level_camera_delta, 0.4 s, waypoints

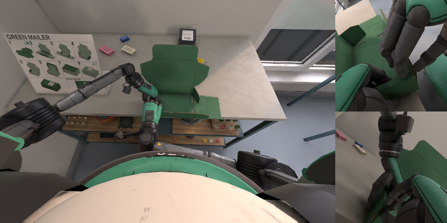R -83 529 290, 1 86 52, 3 -52 86, 13, tips 15 34 124, 21 63 126, 4 61 125, -12 56 122, -28 58 110. L -95 584 348, -11 97 -23, -99 -12 0, 12, tips 15 -42 123, 20 -69 125, 4 -68 124, -12 -68 121, -28 -68 109. Base. Head 2 60. Camera 1386, 0 88 47, 100 0 0

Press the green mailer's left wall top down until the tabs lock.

R502514503497500498498t500499500i500496499m500500500r500500500l500500500 L499504499499500500506t500512501i501505501m499507501r500505501l500502500 B500500500 E500499
